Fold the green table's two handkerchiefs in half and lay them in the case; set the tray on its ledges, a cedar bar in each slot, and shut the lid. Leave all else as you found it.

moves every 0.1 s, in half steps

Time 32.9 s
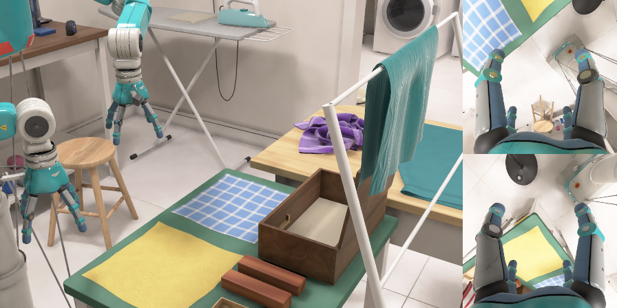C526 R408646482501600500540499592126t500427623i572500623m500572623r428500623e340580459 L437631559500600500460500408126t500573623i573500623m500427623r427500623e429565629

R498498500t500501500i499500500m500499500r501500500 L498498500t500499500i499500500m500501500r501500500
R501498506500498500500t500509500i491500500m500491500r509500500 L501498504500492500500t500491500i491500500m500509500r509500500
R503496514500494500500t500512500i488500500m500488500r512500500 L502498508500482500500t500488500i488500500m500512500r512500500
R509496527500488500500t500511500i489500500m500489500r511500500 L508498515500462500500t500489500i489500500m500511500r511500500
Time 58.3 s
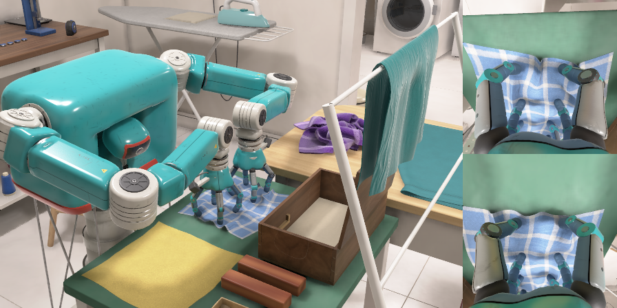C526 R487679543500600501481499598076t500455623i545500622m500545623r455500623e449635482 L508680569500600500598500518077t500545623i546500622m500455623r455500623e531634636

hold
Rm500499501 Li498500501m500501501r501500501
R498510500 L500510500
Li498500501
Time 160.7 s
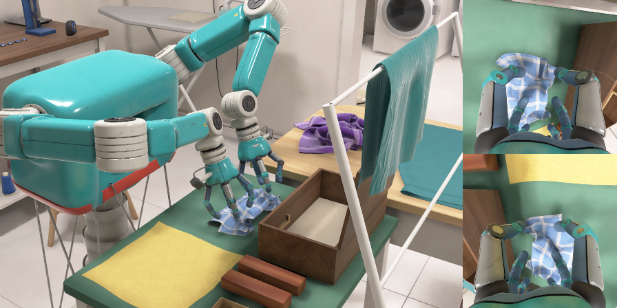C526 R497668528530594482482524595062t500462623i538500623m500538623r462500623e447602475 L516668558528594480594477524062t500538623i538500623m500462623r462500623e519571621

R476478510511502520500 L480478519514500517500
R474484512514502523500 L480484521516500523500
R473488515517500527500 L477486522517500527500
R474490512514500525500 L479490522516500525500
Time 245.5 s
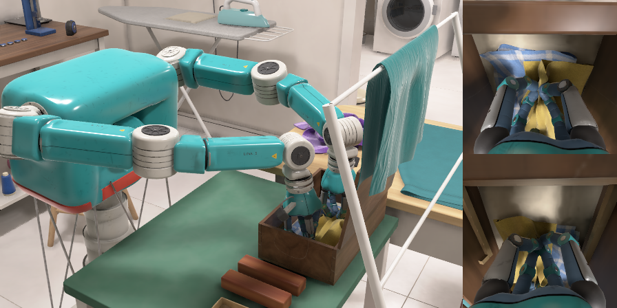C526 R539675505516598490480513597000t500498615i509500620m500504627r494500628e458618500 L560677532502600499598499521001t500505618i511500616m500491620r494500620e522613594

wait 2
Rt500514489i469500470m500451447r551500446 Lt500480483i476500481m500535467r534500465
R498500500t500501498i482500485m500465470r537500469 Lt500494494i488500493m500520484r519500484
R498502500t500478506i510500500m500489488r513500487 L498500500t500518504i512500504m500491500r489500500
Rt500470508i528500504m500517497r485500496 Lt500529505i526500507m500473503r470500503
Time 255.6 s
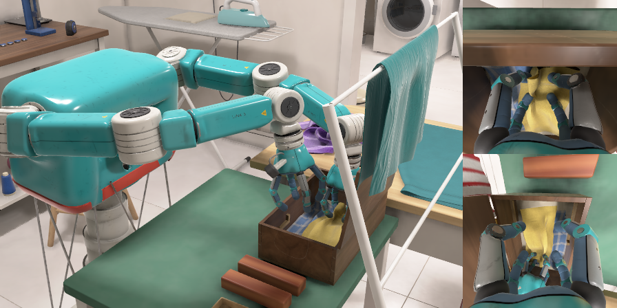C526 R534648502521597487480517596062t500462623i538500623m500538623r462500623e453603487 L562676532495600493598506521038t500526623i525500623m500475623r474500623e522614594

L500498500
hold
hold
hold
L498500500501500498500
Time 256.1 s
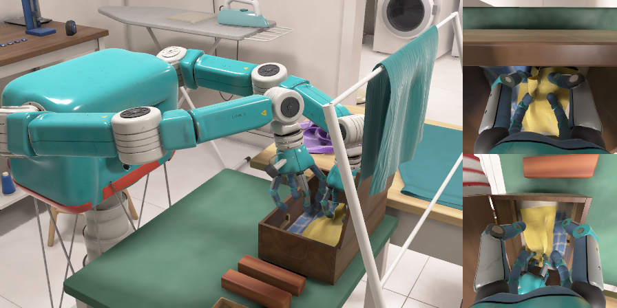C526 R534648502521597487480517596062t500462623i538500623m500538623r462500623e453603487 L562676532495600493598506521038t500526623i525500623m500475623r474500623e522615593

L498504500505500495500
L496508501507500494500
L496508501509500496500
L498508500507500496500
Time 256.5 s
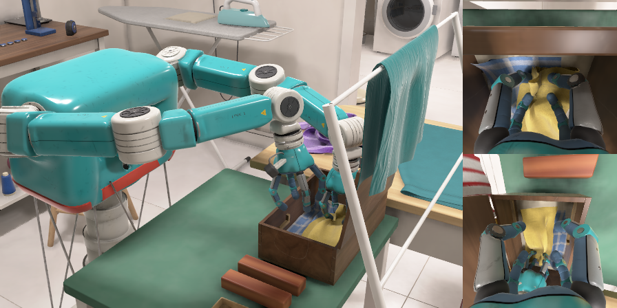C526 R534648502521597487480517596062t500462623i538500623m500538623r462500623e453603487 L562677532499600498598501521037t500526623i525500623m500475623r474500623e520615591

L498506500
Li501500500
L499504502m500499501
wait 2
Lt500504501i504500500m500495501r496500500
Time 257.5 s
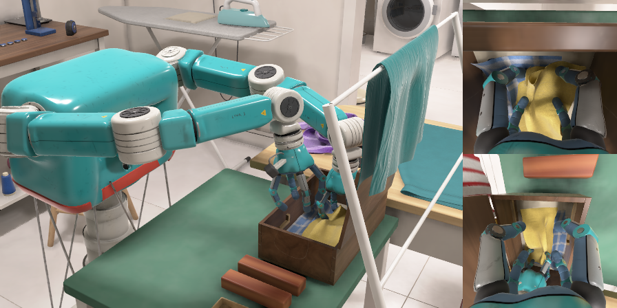C526 R534648502521597487480517596062t500462623i538500623m500538623r462500623e453603487 L563677532500600499598500522073t500546623i538500623m500459623r455500623e520615591

L497504505t500510498i514500499m500481498r492500499
Lt500499500i503500500m500493499r502500500
Lt500482500i481500497m500522499r522500499
L499504504t500468496i461500488m500544491r540500492
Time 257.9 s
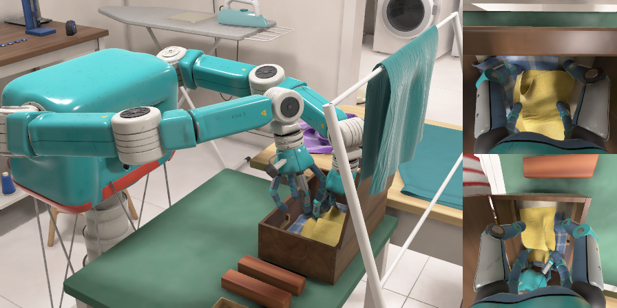C526 R534648502521597487480517596062t500462623i538500623m500538623r462500623e453603487 L562677533499600499598501522089t500550622i542500622m500448622r452500622e520615591

Lt500497501i504500501m500503502r502500501
Lt500493500i494500500m500509500r509500500
L499500502i503500504m500497503r499500502
L497504503t500497501i498500502m500498502r500500502
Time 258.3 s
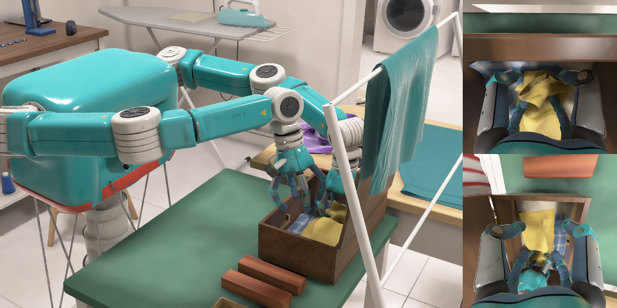C526 R534648502521597487480517596062t500462623i538500623m500538623r462500623e453603487 L562677533500600499598500521053t500535622i528500621m500468621r469500622e521615592

L499504504t500500501
L499506504t500501501i501500501m500498501
Lt500499500r499500500
Li500500501
Lm500499501
Lr500500501
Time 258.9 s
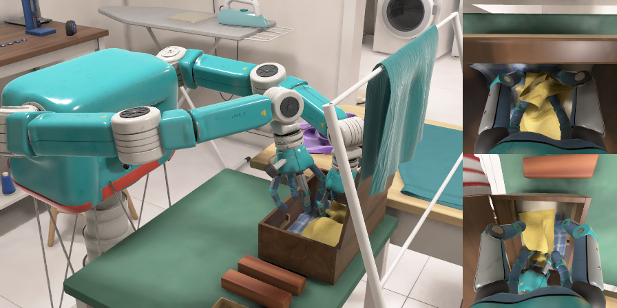C526 R534648502521597487480517596062t500462623i538500623m500538623r462500623e453603487 L562677533500600499598501522053t500534623i526500623m500468622r469500623e521615593

hold
L500498500500500500500
hold
L499498502t500499500r501500500
L497488503i499500500m500501500
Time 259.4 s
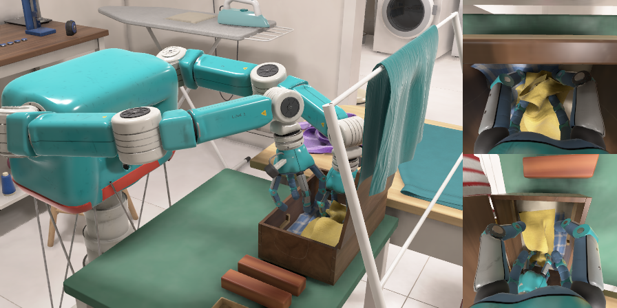C526 R534648502521597487480517596062t500462623i538500623m500538623r462500623e453603487 L562677534499600499598501522053t500534623i526500623m500467623r469500623e521614593

L497474503
L494458501
L492448502t500499500r501500500
L491440506497500497500
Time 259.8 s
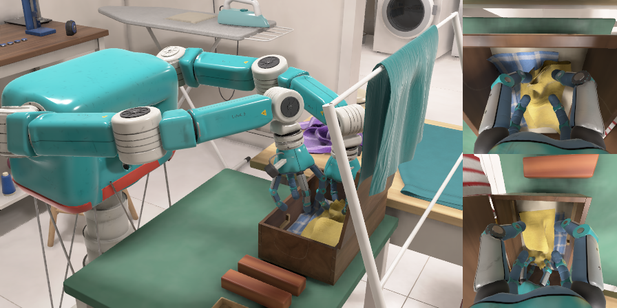C526 R534648502521597487480517596062t500462623i538500623m500538623r462500623e453603487 L561668534500600498598500522051t500533623i525500623m500468623r470500623e522610595

L492436510494500491500t500503500i510500500m500496500r495500500
L491438513493500487500t500512500i519500500m500488500r486500500
L489446513493500487500t500513500i519500500m500487500r485500500
L492460510493500489500
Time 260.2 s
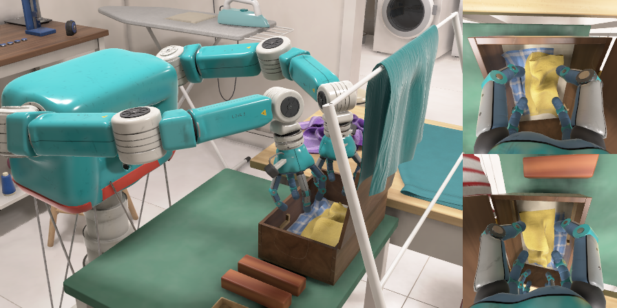C526 R534648502521597487480517596062t500462623i538500623m500538623r462500623e453603487 L560656536509599493597493522072t500543623i541500623m500458623r458500623e526600605

L494474508494500493500
hold
hold
hold
hold
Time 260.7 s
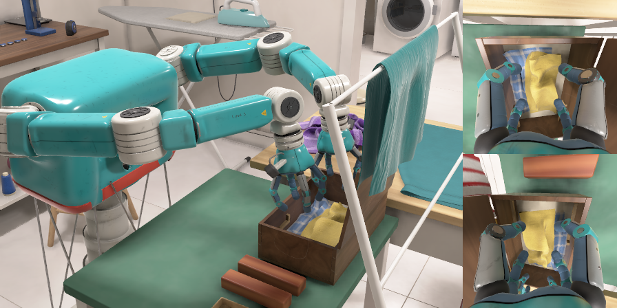C526 R534648502521597487480517596062t500462623i538500623m500538623r462500623e453603487 L559654536511599491597491522077t500546623i545500623m500455623r455500623e527598608

hold
R502498500500500498500t500505500i495500500m500495500r505500500 L500496500t500495500i495500500m500505500r505500500
R504500499 L502496500500500498500
R508504498497502497500t500505500m500495500r505500500 L504498499501500496500t500495500i495500500m500505500r505500500
R512506497497502495500t500505500i495500500m500495500r505500500 L506498499501500494500t500495500i495500500m500505500r505500500
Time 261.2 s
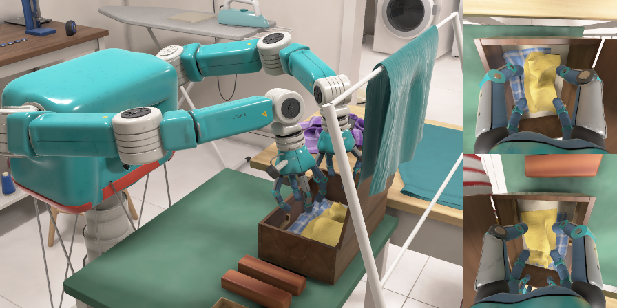C526 R535649502522596486481518596053t500467623i534500623m500534623r466500623e454603488 L560654536512599492597490522069t500541623i541500623m500459623r459500623e527598608

R516506496496500493500t500505500i496500500m500495500r505500500 L507496496499500494500t500495500i495500500m500505500r505500500
R517508494494500493500t500505500i496500500m500495500r505500500 L509496494499500494500t500495500i495500500m500505500r505500500
R519510495494500493500t500505500i496500500m500495500r505500500 L509498494499500494500t500495500i495500500m500505500r505500500
R519510495496500491500t500505500i496500500m500495500r505500500 L509498494499500494500t500495500i495500500m500505500r505500500
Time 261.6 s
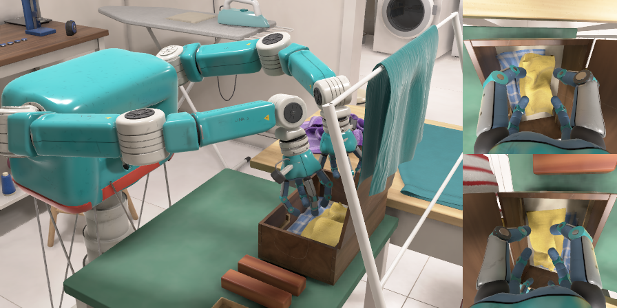C526 R539651500527595483482523596042t500473623i529500623m500528623r472500623e455605490 L562654535516598491597486522058t500536623i536500623m500464623r464500623e526598607

R519508493496500491500t500505500i496500500m500495500r505500500 L509498496499500494500t500495500i495500500m500505500r505500500
R517508494494500491500t500505500i496500500m500495500r505500500 L509498494501500494500t500495500i495500500m500505500r505500500
R516510496494500493500t500505500i496500500m500495500r505500500 L509500496501500494500t500495500i495500500m500505500r505500500
R514510497497500495500t500505500i496500500m500495500r505500500 L507502496499500494500t500495500i495500500m500505500r505500500
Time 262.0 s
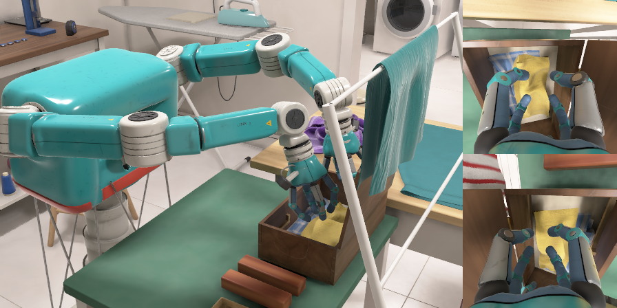C526 R543654499533592479483527595030t500479623i525500623m500523623r477500623e456607492 L565655534521597491596482522046t500529623i530500623m500470623r470500623e526598605

R512512497497500495500t500505500i496500500m500495500r505500500 L505506497t500495500i495500500m500505500r505500500
R508512498t500505500i496500500m500495500r505500500 L503510497499500496500t500495500i494500500m500505500r505500500
R505514497499500496500t500505500i496500500m500495500r505500500 L503514497t500495500i495500500m500505500r505500500
R503514497t500505500i496500500m500495500r505500500 L503514497498500499500t500495500i494500500m500505500r505500500
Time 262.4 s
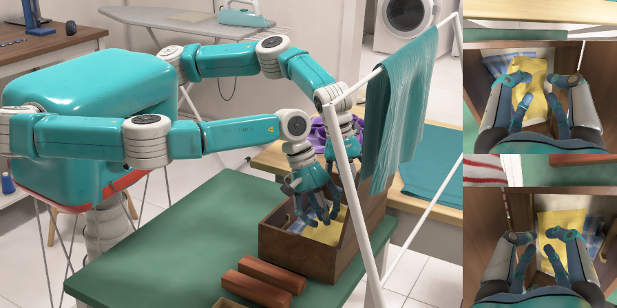C526 R546657498536591478484529594019t500485623i521500623m500517623r483500623e456609493 L566657533523597490595479522034t500523623i524500623m500475623r475500623e526599604

R501516498498500499500t500505500i496500500m500495500r505500500 L503514497498500499500t500495500i494500500m500505500r505500500
R504514499498500499500t500505500i495500500m500495500r505500500 L504514499t500495500i494500500m500505500r505500500
R503514497t500505500i495500500m500494500r505500500 L504514499499500496500t500495500i494500500m500505500r505500500
R503514497500500498500t500505500i495500500m500494500r505500500 L503514497t500495500i494500500m500505500r505500500
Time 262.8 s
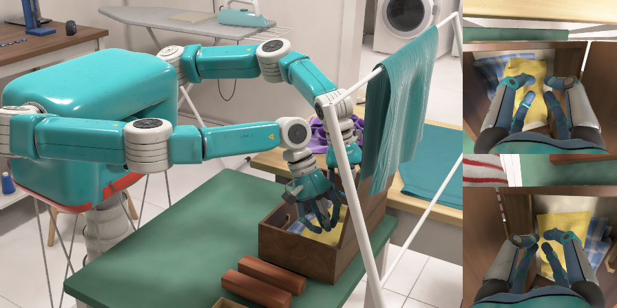C526 R547660497536590477484530594009t500490623i517500623m500513624r487500623e457611494 L567661532524596489595479522024t500518623i519500624m500480623r480500623e526601604

R501516498499500496500t500505500i495500500m500494500r506500500 L501516498498500499500t500495500i494500500m500505500r505500500
R502514500t500505500i495500500m500494500r506500500 L502514500498500499500t500495500i494500500m500505500r505500500
R503512497498500499500i495500500m500494499r506500499 L504512499t500495500i494500499m500505500r505500500
R502510500i495500500m500495499r507500499 L501510498500500498500t500495500i494500499m500506500r505500500
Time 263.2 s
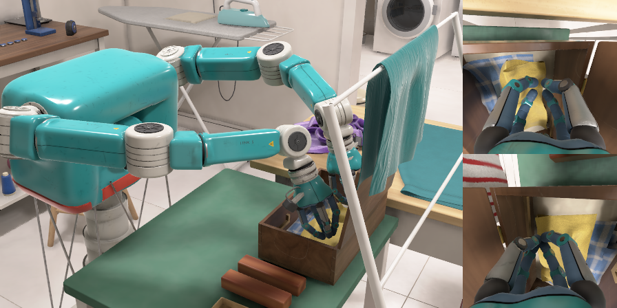C526 R548665497538589476485531594000t500495624i511500624m500507625r491500625e457614494 L568665531526596488595477523012t500511623i512500624m500486623r486500623e526604604

R502508500i494500500r506500498 L500508498t500495500i494500500m500506500r506500500
Ri493500499 L500502500t500495500i495500500m500506500r506500500
R498498500i495500498m500495498r506500497 Lt500495500i495500500m500506500r506500500
R498498500t500506497i493500496m500491496r510500495 Lt500495499i495500499m500506499r506500499
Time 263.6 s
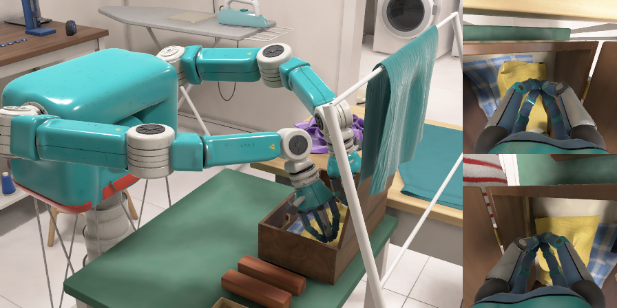C526 R548666497538589476485532594000t500494625i509500625m500507625r492500625e457615495 L569666531526596488595477523002t500507624i508500624m500491624r491500624e526604603

Rm500492496 L498498500t500497498i494500497m500505497r505500497
Rm500492496r510500495 Lt500494497i490500496m500508496r508500496
Li490500495m500508496r508500496
hold
R498498500 L498498500t500494497
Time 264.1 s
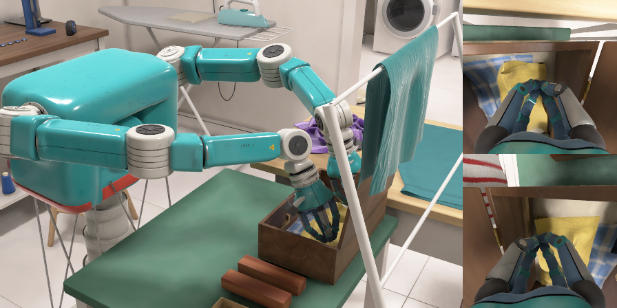C526 R548666496538589476485532594000t500495624i509500624m500506625r492500625e457615495 L569666531526596488595477523000t500506624i507500625m500493624r492500624e526605603

R500504500t500505497 L500504500
R502514500500500498500 L502514500i492500495
R502522500 L503524497t500495497
R503528497i493500496m500491495 L503528497i492500496
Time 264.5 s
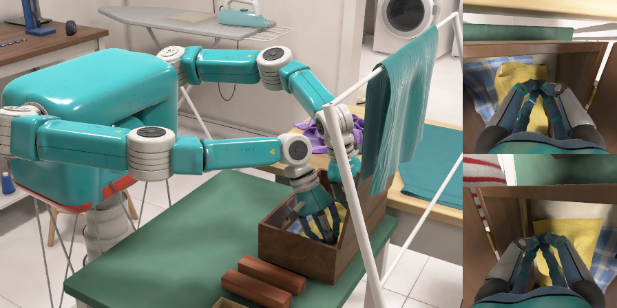C526 R549670496539589476485532594000t500495624i509500624m500506625r492500625e457617495 L569670531526596488595477523000t500506624i507500624m500493624r492500624e526607602

R503528497 L503530497498500499500i492500496m500507496
R503528497t500506497 L503530497
R502522500t500512492i484500490m500483489r519500488 L501522498t500492495i487500493m500512493r512500493
R502516500t500518488i476500483m500475481r528500480 L502516500t500485491i478500486m500520487r521500487
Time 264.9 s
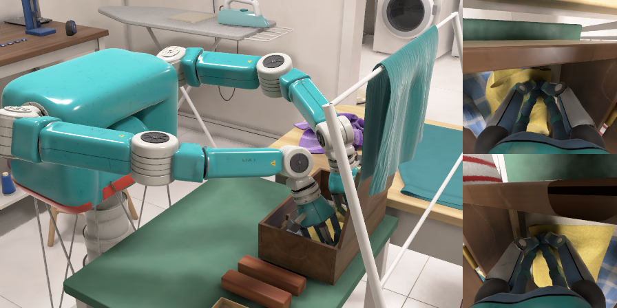C526 R550676495539589476485532594000t500495624i508500623m500505624r492500625e458621498 L570676530527595487595477523000t500506624i507500624m500493624r493500624e526611601

Rt500520487i476500483m500473480r530500479 L502508500t500481487i473500480m500526481r526500481
Rr529500479 L500508500m500525482
R498504500m500474481 L500506500t500481488i474500481
L498504500
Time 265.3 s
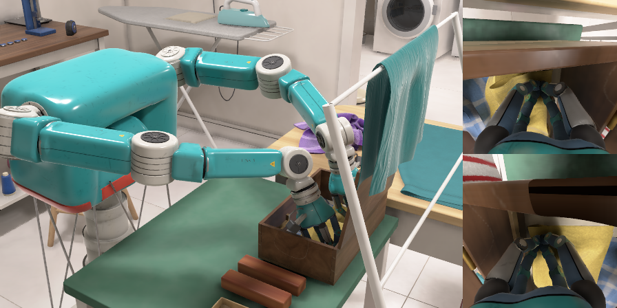C526 R550676495539589475485532593000t500496624i507500622m500504624r493500625e458621499 L570677530527595487594476523000t500505623i505500623m500494623r494500623e525611601

hold
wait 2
R498502499 L500504502
R497502497 L504502501500498498500
R494502493498500500500 L509502502501498496500
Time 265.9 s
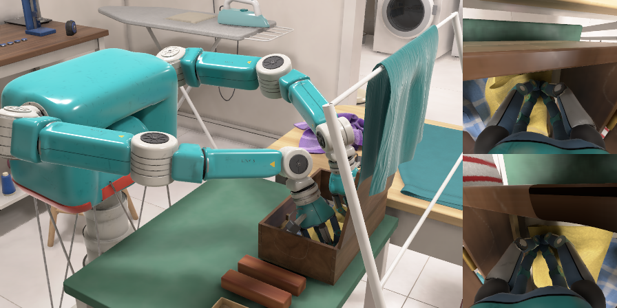C526 R550676495539589476485532594000t500496624i507500622m500504624r493500625e458621498 L571677530527595486594476523000t500505624i505500623m500494623r494500623e526611601

R493502489 L509502504501498494500
R493502487498500500500 L509500504501498494500
R493502489498502500500 L511500503501500494500
R491502490498502499500 L511500503501500494500
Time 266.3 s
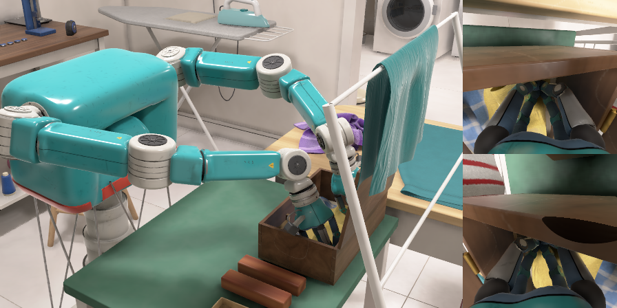C526 R549676493539588474486534593000t500496624i507500622m500504624r493500625e457621495 L573677530532594487593472524000t500505624i505500624m500494623r494500623e526611601

R491502488 L511498503501498494500
R493502487498500500500 L509498504501498494500
L507498502
R495502495
